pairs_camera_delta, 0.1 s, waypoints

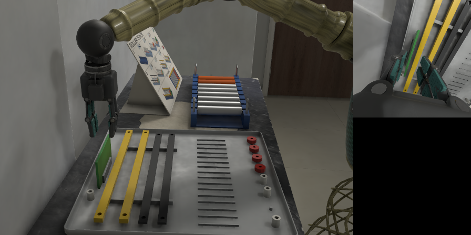R -190 25 993, 0 91 42, 100 2 -3, 36. Base. Camera 1335, 1 -91 -41

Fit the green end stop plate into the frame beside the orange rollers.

position x=-2 y=+10 z=+5 rotation rx=-0.3 ry=+0.3 rz=+0.5 | base forward=+0 left=+0 turn_left=+0.0
